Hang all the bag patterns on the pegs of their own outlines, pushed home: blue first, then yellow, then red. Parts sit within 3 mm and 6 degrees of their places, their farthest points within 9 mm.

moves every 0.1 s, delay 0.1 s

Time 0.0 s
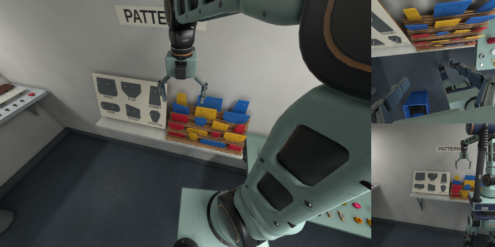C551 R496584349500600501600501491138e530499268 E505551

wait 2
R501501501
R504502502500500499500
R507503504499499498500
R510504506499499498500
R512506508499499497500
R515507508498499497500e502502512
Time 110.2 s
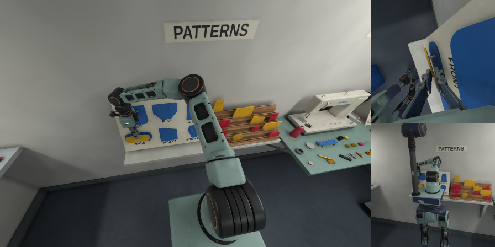C548 R423654364500600497484503599010e507564346 E490548

R499501503
R499501503
hold
R500500501500500501500
hold
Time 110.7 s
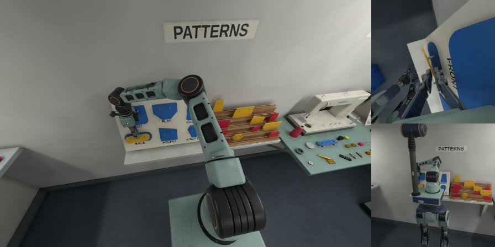C548 R423655364500600496483503599010e507564346 E490548

hold
R500497500500500500503
R500493500
R500489500e501496499
R501488499501500500500e502495499
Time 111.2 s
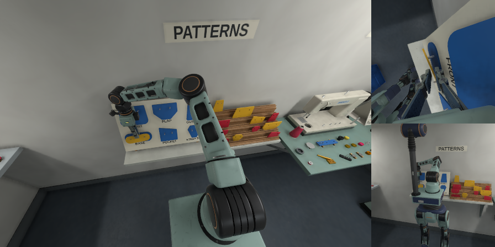C548 R423652365499600496483503599013e507563346 E490548

R501491494505500500500e506489497
R501495487510500501487
R498502483514500502500
R494508483515500503500
R489514489514500503500
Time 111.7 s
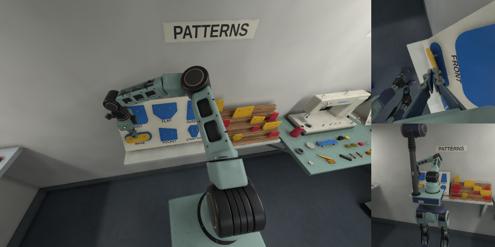C548 R422651358497599516484484597000e508554343 E490548

R486517498511500502500
R489515506506500501500
R494510512
R498507515e500511505
R498507515
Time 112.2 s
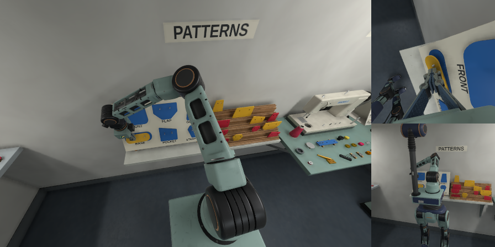C548 R418657361495596526484473595000e503555342 E490548

R499505511
R500503507
hold
hold
Re503508504
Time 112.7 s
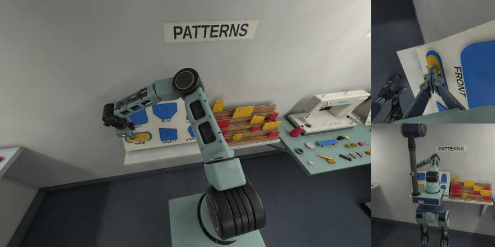C548 R417658363495597526484474595000e502557343 E490548

Re508520510
Re510529513
Re510534513
R499503506e511537512
Re508538510
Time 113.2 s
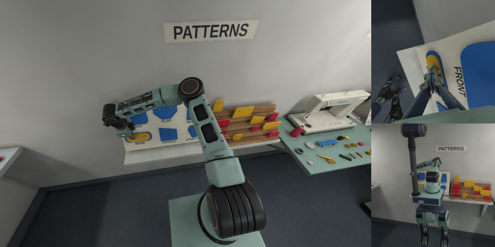C548 R417658363495596526484474595000e507571348 E490548

R499502507e506533507
Re505522504
hold
hold
R501499500
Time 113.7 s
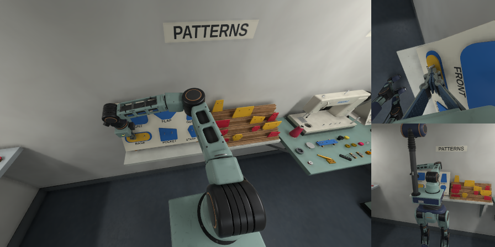C548 R417658363495597525484474595000e508580350 E490548

R503496492
R507489480501500501500e508494501
R513484471501501501540e511491501
R524483473501505503540e522488502
R536484480501509505540e536487503
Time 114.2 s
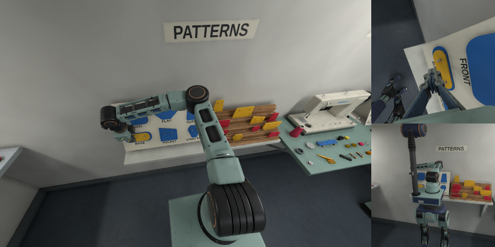C548 R424652352493596528488472595005e515575350 E490548

R547486492502511507540e551491503
R553491502502513507540e558493500
R555494510502513506540e561494496
R555496513502512506540e564499492
R555498515501511506527e565503487
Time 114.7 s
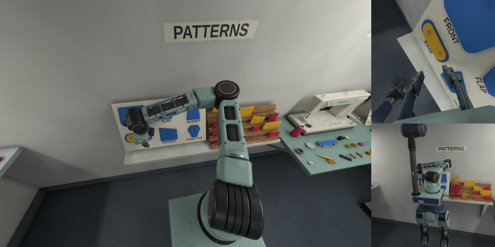C548 R451647353487593535513467594073e546572349 E490548

R555499516501510505500e563503482
R554500516502510505500e561502476
R554500515502510505500e560505471
R555501514502510505500e559508466
R554502514502511506500e556510461
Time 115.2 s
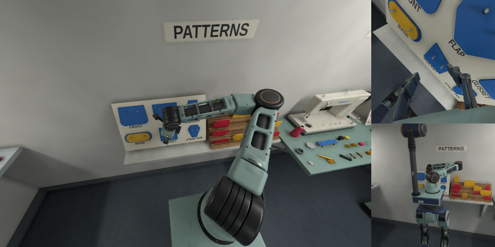C548 R481647361484590540534467588086e580575334 E490548

R554503512502511506500e553510455
R555503511502510505500e550511450
R554502509502510505500e545514447
R555503509502511506500e540515442
R555504507502511506500e536514438
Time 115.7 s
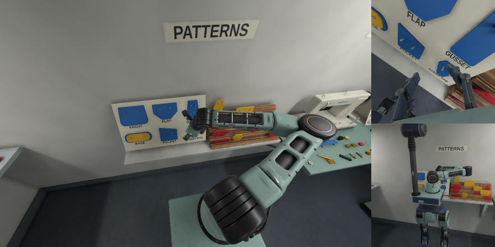C548 R511648367482586547554469578086e607583306 E490548

R556504505503512506500e530515435
R555504503503512506500e523514435
R555505501502512507500e517515434
R555504499502513507500e511516435
R555504496503513507500e505515435
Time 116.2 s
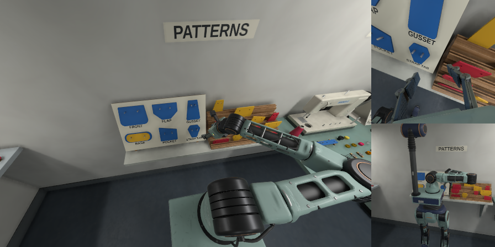C548 R541651369482581555574474562086e618591270 E490548

R555505493503514507500e500515436
R554505491503514508500e494514441
R553505489503515509500e490514442
R553506487503516509500e486517446
R547508488503516509500
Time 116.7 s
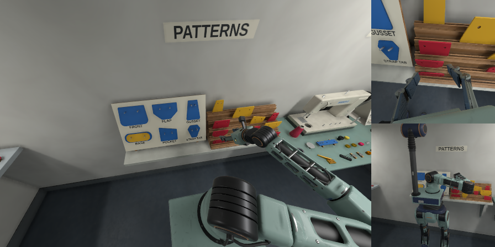C548 R571653364486575564591485538086e614599237 E490548

R542510491503517509500
R533510494503515508500
R525511497503512507500
R518512502502509505500
R515514505501507504500e499506501
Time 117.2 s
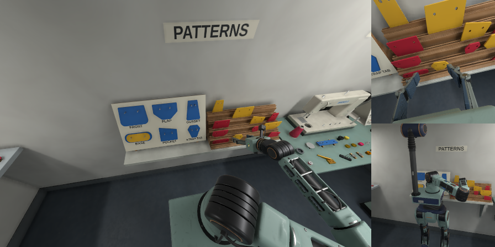C548 R588659361492570571599498513086e608608224 E490548

R511517511501505502500e504500509
R508520514500503501500
R504517514
R502511510e504502511
R500506506e505493508
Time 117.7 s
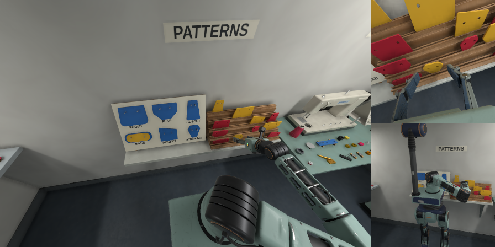C548 R592668367494569572600501508086e610610230 E490548

R500504503e504492505
Re502496502
R500500500
hold
hold
R499503503499501500500
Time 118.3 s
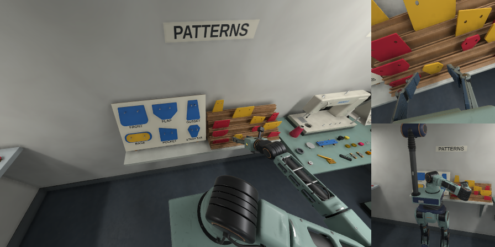C548 R592669368494569572600500508086e611608232 E490548

R499507507498501500500
R499510510498501500500
R500510511
R500509509
R499508507
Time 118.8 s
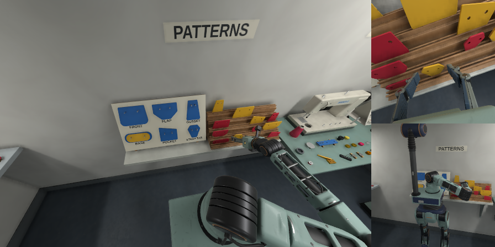C548 R592673372495571570600501507086e613611238 E490548

R500505504
R500502502
hold
hold
R500500500500500500475
hold
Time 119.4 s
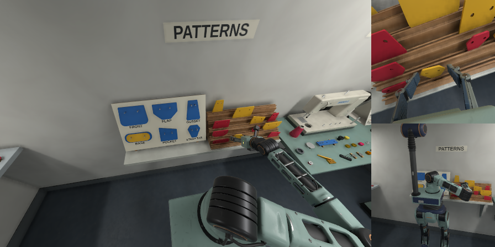C548 R591675374495571570600500507086e613612239 E490548

hold
hold
hold
hold
hold
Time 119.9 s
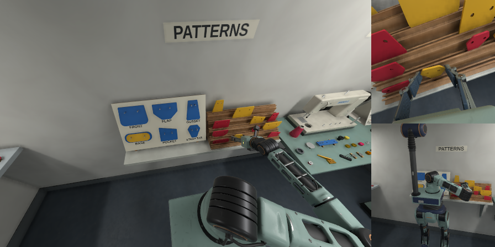C548 R592675374495571570600500507072e613612239 E490548

hold
hold
hold
R500493500
R499485500
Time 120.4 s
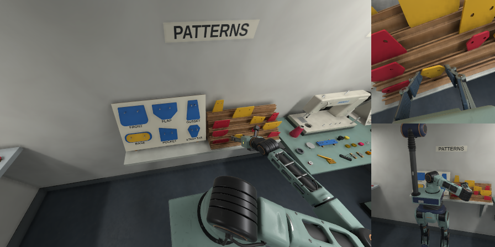C548 R591674374495571570600500507072e613611239 E490548

R498475499
R497466499
R493458498498499500500e506469503
R486454496496499499500e506464509
R477455494492498499500e507457516
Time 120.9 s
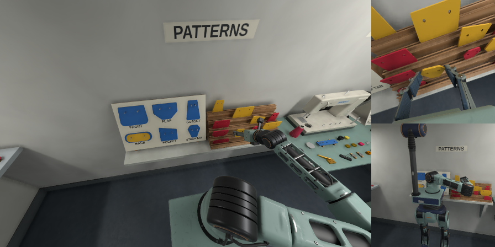C548 R588654373495573568600500507072e616597241 E490548

R468460492490498499500
R461469492489498499500
R455475491490498499500e501462534
R451482491491497499500e499470537
R450489491491498499500e498475541
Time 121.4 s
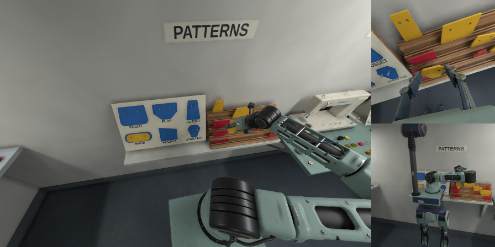C548 R566637368495585553599499511072e617575257 E490548

R449496491492498500500e495479544
R449500491493498500500e493481545
R449505489494499500500e491485546
R450510489495499500500e488489548
R450516489496499500500e485493551
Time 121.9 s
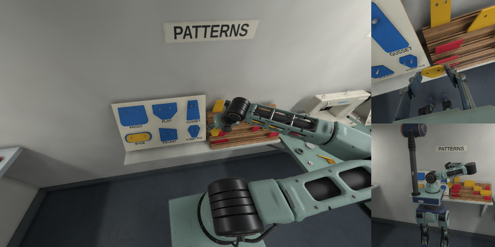C548 R538639362495591542599500513072e613565283 E490548

R453520492497499500500e482498552
R458524501498499500500e481506553
R466526511498499500500
R476524519
R486518521
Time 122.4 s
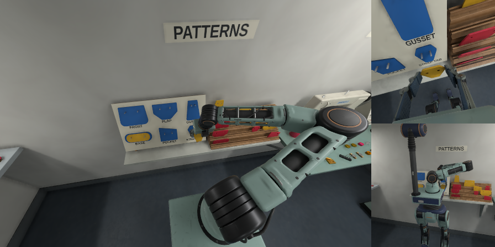C548 R518652365495593537599499515072e602568309 E490548

R493511517
R497507512
R499503507
R500501504
hold
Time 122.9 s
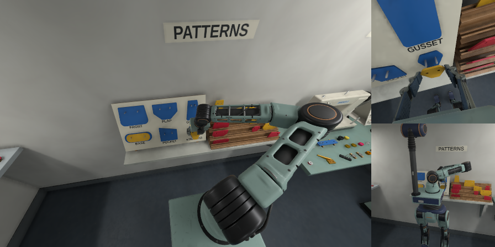C548 R515655371495593537599500515072e599570314 E490548

hold
R500500500
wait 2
R499501504497500500500e498503504
R499502507494500499500e494503509
R499503507
R499502506
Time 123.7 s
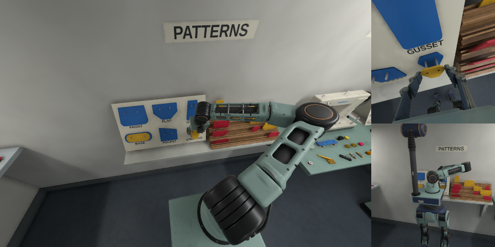C548 R515656373495594533599500515072e597571317 E490548

R499503506
R499504508
R499503507
R499501505
R499501504
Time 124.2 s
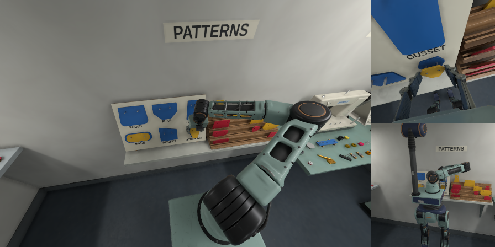C548 R515657376496595532599500515072e596572319 E490548

hold
hold
hold
R500500501500500500510
R500500501500500500509
hold
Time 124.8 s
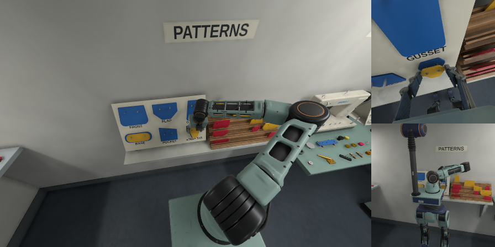C548 R514658377496595532599499515075e596572319 E490548

hold
R500498495
R502495489
R503493487
R502495492
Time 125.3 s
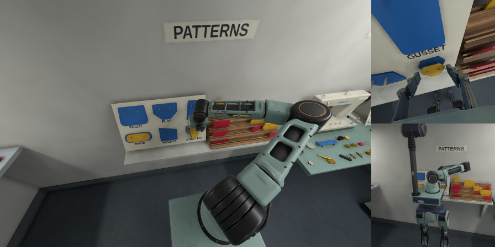C548 R515656374496594533599499515081e597570317 E490548

R500499497
hold
hold
R500500500500500500473
hold
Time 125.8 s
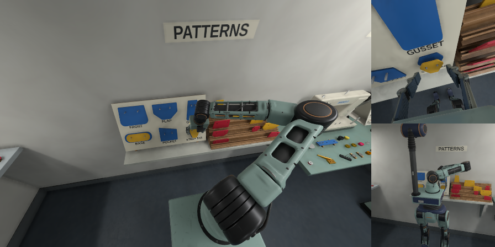C548 R515655373496594533599499515081e597570317 E490548

hold
hold
hold
hold
R500500501
R499503506
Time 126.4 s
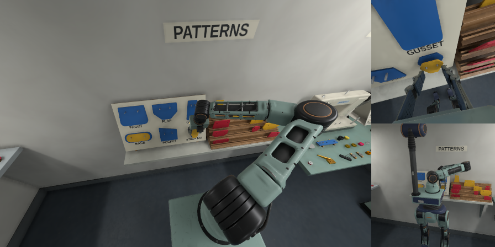C548 R515655373496594533599499515054e597570317 E490548

R498505511e498508506
R497506514
R498506515
R498505511
R499502507501500500500
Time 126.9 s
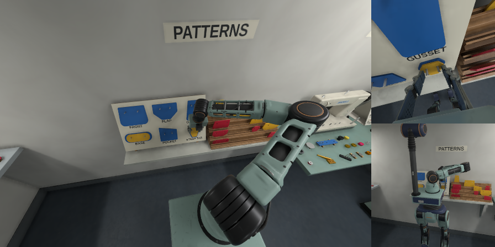C548 R514658378495595532599500515054e595573320 E490548

R500502507
hold
hold
R501499500501501500540
R503495493501501500540
R508489480502500500540e513493482
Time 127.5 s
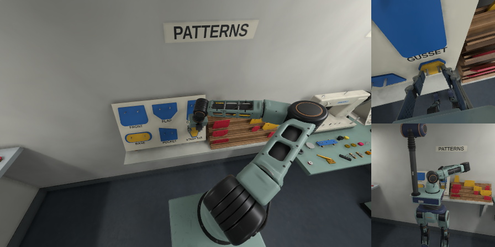C548 R515657377495595532599500515058e596571318 E490548

R515483471503500500540e519490471
R528478472505500501540e528488453
R539477477507500502540e533491436
R548480485508500502534e531496427
R551483493507500501500e526503426
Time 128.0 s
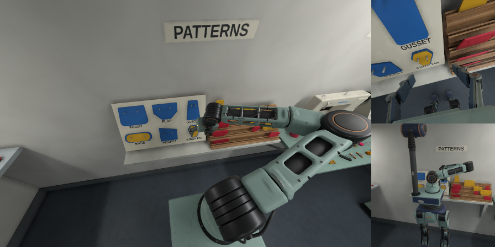C548 R529647364493591541599500516125e611567290 E490548

R553486499507499501500
R555488501507499501500
R554490502506500501500e504509440
R554491504505501501500e501512448
R555493504505500501500e498514454
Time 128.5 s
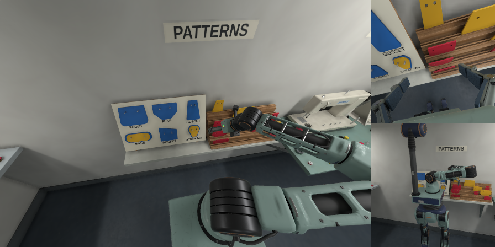C548 R558640364491585552599501517138e617572254 E490548

R556494503505500500500e497515459
R555495502505500500500e496516466
R554497502504500500500e496516473
R555498502504500500500e496516480
R555498502504500500500e497517484
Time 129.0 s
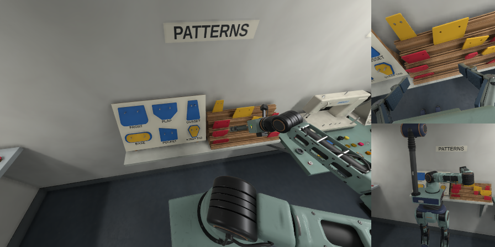C548 R589637366489580559599501517138e615581237 E490548

R556499503504500500500e498518488
R556501503504500501500e501519495
R556503505504501500500e501519502
R556504506503501500500e502518506
R555507508503500500500e503520512
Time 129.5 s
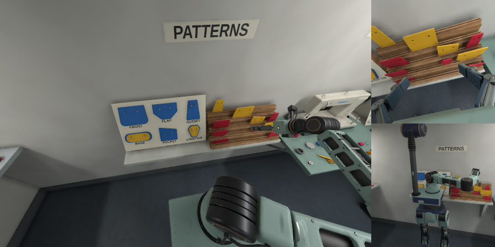C548 R619637367488575565598501517138e615592236 E490548

R554508510503500500500e504518518
R552513514503501499500e505516524
R548517518502501499500e505515530
R542523525502501499500
R533528530
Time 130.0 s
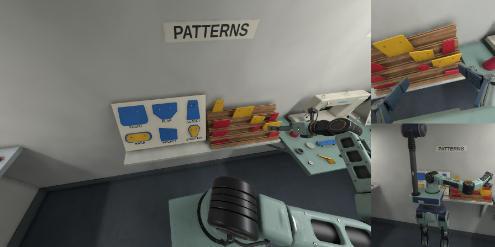C548 R648645375487572568598501518138e617602251 E490548

R519529529501501499500
R509526526
R502518519500501499500
R499511513
R499506507
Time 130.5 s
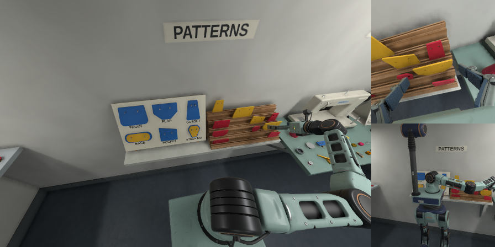C548 R655658387487571569598501518138e617606265 E490548

R500504503
Re499504500
R499500501
hold
hold
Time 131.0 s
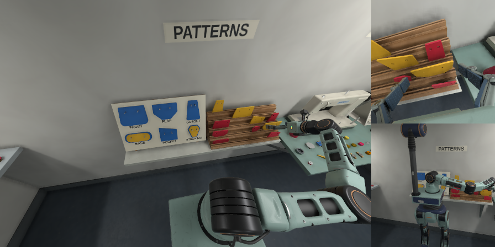C548 R655659389487571569599501517138e617607266 E490548

R499503504492500499500
R498506508486500497500
R497508510490500497500
R499510509496501499500
R500510506
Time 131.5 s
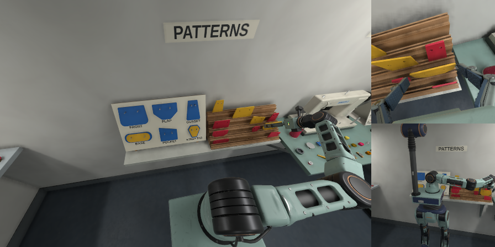C548 R654662392490580559599500517138e617602275 E490548

R498508506
R499505504
R500502502
hold
R500500500500500500478
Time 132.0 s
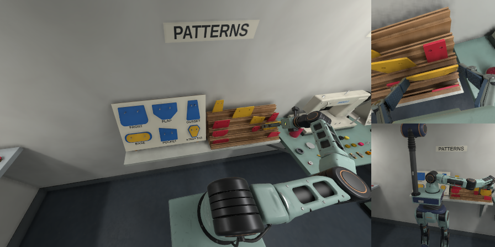C548 R653665394490580559599500517138e616603277 E490548

hold
hold
hold
hold
hold
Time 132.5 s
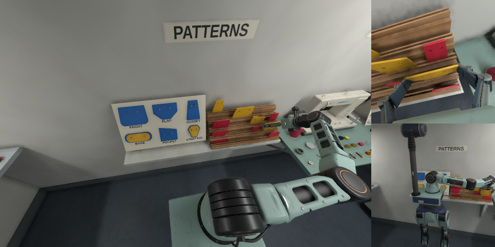C548 R654665394490580559599500517128e616603277 E490548

hold
hold
R500493500
R499484500
R497473499e502490496
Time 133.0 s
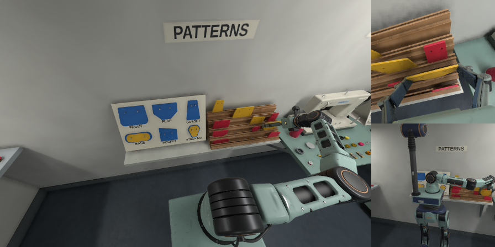C548 R653662394490580559599500516127e617601277 E490548

R492465498
R483459495499500500500
R473457492498500500500
R464461489497499500500e502473480
R458466488496499500500e501476483
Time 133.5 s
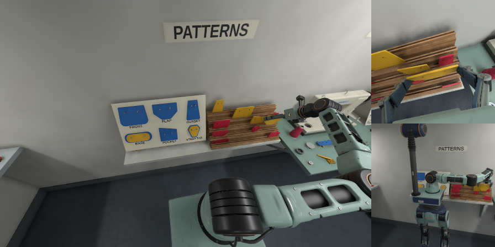C548 R642641391491582557599500516127e618588268 E490548

R454473488496499500500e499475483
R452477488496500500500e498473485
R450480487496500500500e497475487
R448480488496499500500e497478491
R448484488496499500500
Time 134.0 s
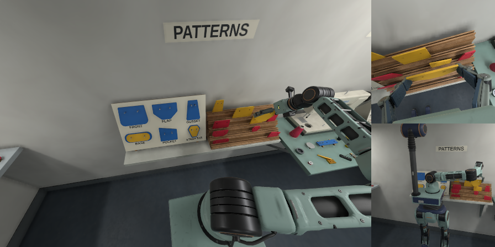C548 R616628384492586551599499516127e617574261 E490548

R448485488496499500500
R447486488e494477499
R447487488497500501500e494479501
R448488489497500500500e494480505
R448489489497499500500e493480509
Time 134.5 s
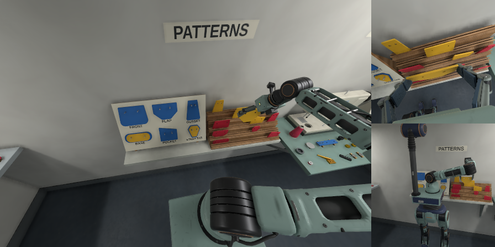C548 R587620378493588546599499516127e614561260 E490548

R447490489496499500500e492478511
R446491489e490478515
R446492490497500500500e489477517
R446492490497500500500e488477521
R446493491496499500500e487478524
